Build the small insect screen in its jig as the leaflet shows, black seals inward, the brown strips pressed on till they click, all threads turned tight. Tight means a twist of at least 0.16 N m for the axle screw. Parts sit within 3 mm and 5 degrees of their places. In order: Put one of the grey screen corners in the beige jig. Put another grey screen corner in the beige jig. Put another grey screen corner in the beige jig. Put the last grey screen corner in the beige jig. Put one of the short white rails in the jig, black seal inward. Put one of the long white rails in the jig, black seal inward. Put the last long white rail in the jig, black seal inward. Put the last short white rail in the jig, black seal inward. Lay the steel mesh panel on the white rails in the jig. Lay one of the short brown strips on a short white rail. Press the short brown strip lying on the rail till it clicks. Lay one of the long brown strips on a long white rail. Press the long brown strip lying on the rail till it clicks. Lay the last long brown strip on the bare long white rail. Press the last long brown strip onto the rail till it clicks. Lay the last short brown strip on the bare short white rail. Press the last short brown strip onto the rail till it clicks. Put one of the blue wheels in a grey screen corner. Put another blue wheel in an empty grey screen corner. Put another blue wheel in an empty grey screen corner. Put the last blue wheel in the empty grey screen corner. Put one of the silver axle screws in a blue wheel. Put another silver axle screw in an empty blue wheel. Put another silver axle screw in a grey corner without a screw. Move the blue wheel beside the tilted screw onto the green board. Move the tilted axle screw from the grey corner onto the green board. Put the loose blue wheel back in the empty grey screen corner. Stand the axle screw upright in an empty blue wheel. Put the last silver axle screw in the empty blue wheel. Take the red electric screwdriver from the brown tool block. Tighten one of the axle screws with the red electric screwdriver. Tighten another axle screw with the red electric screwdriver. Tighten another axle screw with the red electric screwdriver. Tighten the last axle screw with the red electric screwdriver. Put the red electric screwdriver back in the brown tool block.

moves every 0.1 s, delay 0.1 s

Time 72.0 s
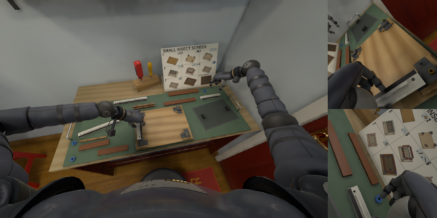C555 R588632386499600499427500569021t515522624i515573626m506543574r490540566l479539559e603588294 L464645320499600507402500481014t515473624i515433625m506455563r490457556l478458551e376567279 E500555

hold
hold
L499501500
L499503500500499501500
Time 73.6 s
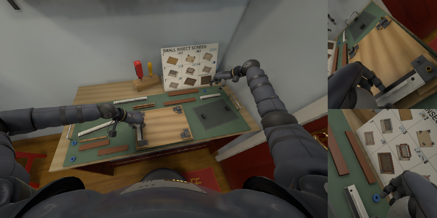C555 R588632386500600500427500569021t515522624i515573626m506543574r490540566l479539559e603588294 L464649320499600503402500480014t515473624i515433625m506455563r490457556l478458551e377568280 E500555

L500500502
L498500501499500500500
L499501501499500500500
L501502500
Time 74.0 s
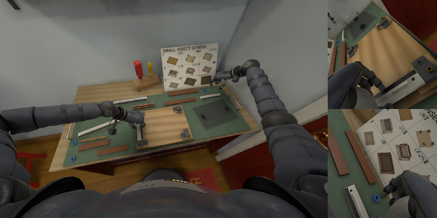C555 R588632386500600500427500569021t515522624i515573626m506543574r490540566l479539559e603588294 L464649320500600501402500480014t516473624i515433625m506455563r490457556l478458551e378569281 E500555

L500502499
L498501499
L499500500
L501500500
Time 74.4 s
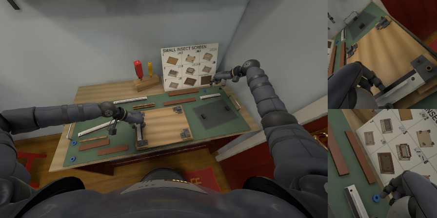C555 R588632386500600500427500569021t515522624i515573626m506543574r490540566l479539559e603588294 L464649320500600501402500480014t516473624i515433626m506455563r490457556l478458551e378569281 E500555

L501501500
L499501500
hold
hold
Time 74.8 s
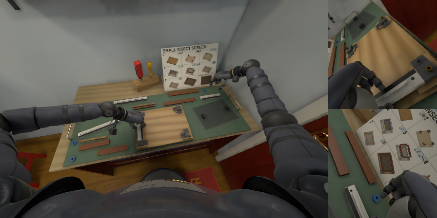C555 R588632386500600500427500569021t515522624i515573626m506543574r490540566l479539559e603588294 L464650320500600501402500480014t516473624i515433626m506455563r490457556l478458551e378569281 E500555

hold
L500501500t501495499i501506499
Lt500499500i500501500
Lt500501500i500498500
Lt500503500i500497500
Lt500504500i500496500
Lt500505500i500495500m500501503r500501502l500501501
Li500497500m500501507r500504504l501502505
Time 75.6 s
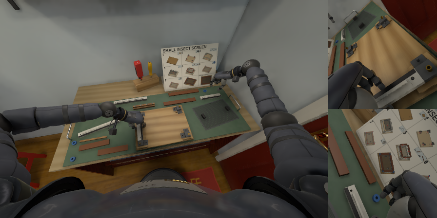C555 R588632386500600500427500569021t515522624i515573626m506543574r490540566l479539559e603588294 L464650320499600500402500480021t515478624i515428626m506455563r490457556l478459551e378569281 E500555

Lm500502507r500501505l500501504
Lm500500506r500501503l501502504
Lt500501500m500500505r500499504l501501504
R501503500500504500500 L500494500500501500500l501501504
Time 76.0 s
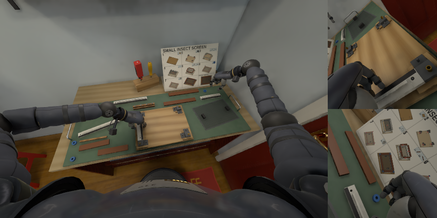C555 R588632386500600500427500569021t515522624i515573626m506543574r490540566l479539559e603588294 L464650320499600500402500480023t515480624i515426626m506457572r490459561l479461556e378569281 E500555

R501508500500510500500 L499483500500504500500r499499503
R500512499500514500500 L492477500500509500500r500500502
R499513499500516500500 L483477500500514500500
R499513500500516500500 L475482501500518500500r500501501
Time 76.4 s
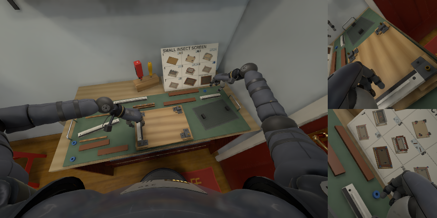C555 R588636386500600500439500580021t515522624i515573626m506543574r490540566l479539559e604591291 L462643320499600501401499490024t515480624i515426626m506457574r490459564l479461559e377567280 E500555

R500513500500516500500 L469490501499519500500r500501501
R500513500500516500500 L467495501499519500500e495495493
R500513500500516500500 L467498501500519500500e496494495
R500512500500516500500 L466500501500519500500r500500501
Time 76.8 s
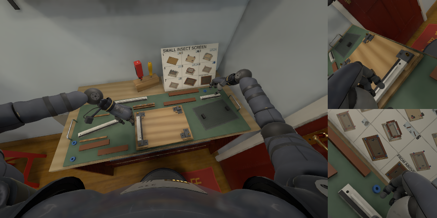C555 R588642386500600500464500593021t515522624i515573626m506543574r490540566l479539559e605597286 L446638321500600501402500521024t515480624i515426626m506457574r490460565l479461559e373563275 E500555

R500512500500516500500 L466500501500518500500
R500510500500513500500 L466500501500518500500
L465501501500519500500
L466501501500519501500
